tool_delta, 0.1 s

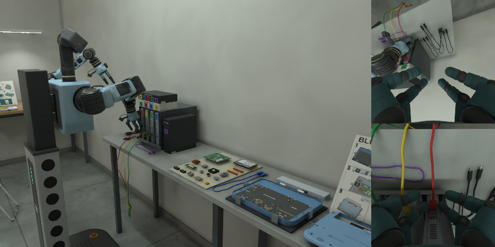R -315 481 1767, 17 98 14, -63 0 78, 37, tips 19 -27 111, 19 26 111, -19 17 131, -19 -17 131. L -488 188 1885, 50 85 17, -32 0 95, 37, tips 19 26 111, 19 -26 111, -19 -19 131, -19 18 131. Base. Camera 1324, 0 24 97, 100 1 0

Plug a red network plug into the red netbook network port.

R514500500500500500499t500500500i500500500m500500500r500500500 L500500500500500500499t500500500i500500500m500500500r500500500 B500500500
